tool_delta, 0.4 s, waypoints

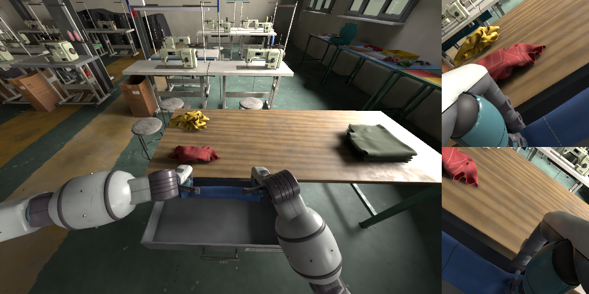R 158 614 346, 0 100 1, 2 -1 100, 0, tips 20 47 153, 28 67 154, 6 67 154. L -152 615 357, 0 100 3, -2 3 -100, 0, tips 22 -42 153, 30 -63 155, 7 -62 154. Base. Head 0 45. Camera 1470, 0 71 71, 100 0 0

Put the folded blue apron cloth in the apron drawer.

R500487551502501500500t506537482i501478490m500490495 L500513551498500500500t505461483i499527487m500512493 B500500500
